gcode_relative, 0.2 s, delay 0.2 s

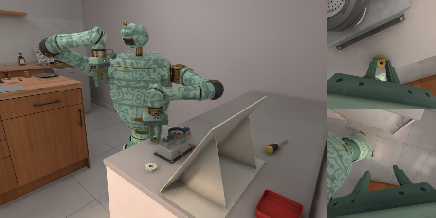R 386 -131 249, -1 0 -100, 99 -17 -1, 65. L 483 146 20, 0 0 -100, 30 -95 0, 25. Base. Camera 1313 250 447, -94 -8 -32, -9 100 2

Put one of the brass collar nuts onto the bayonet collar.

T2 G91 G1 X0.2 Y0.0 Z4.6 A0.0 B0.0 C0.0 S0.0
